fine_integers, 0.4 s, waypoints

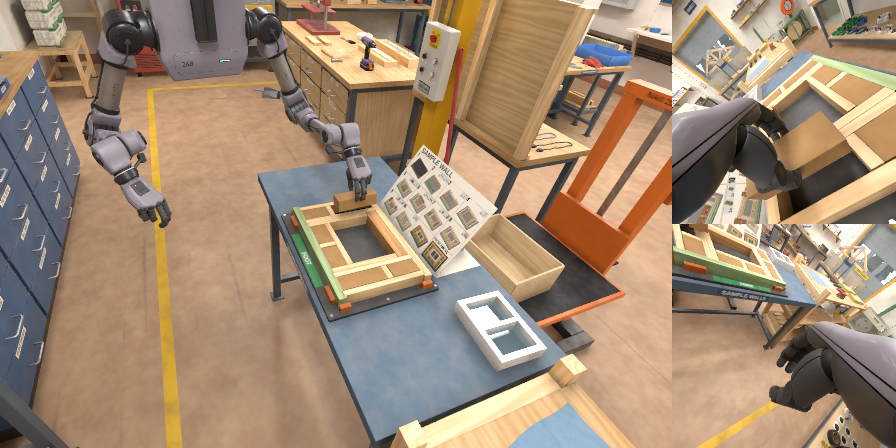R 400 -291 161, 0 0 -100, 87 50 0, 29, tips 15 25 124, 22 69 126, 5 68 125, -11 40 66, -27 38 60. L 493 366 115, 13 2 -99, -98 17 -13, 50, tips 15 -13 124, 23 -79 125, 5 -79 125, -12 -43 56, -28 -40 50. Base. Camera 1380 -333 894, -63 44 -64, 52 85 8
39959,-29050,16063,-15664,-27184,28,2851,1532,2485,12403,2240,6855,12555,500,6819,12498,-1132,4024,6571,-2710,3788,5974,49292,36558,11495,-19489,23161,-1084,5031,1476,-1345,12430,2335,-7862,12536,500,-7889,12514,-1176,-4261,5562,-2779,-4032,5033,0,0,0

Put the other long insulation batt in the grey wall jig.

40032,-29110,16102,-15663,-27187,26,2858,1530,2495,12403,2244,6928,12535,500,6860,12481,-1152,4012,6524,-2713,3785,5940,49365,36500,11520,-19490,23164,-1075,3491,1620,-3224,12140,2235,-6958,12432,500,-6985,12320,-1157,-4195,5617,-2758,-4039,5026,-3186,-179,146
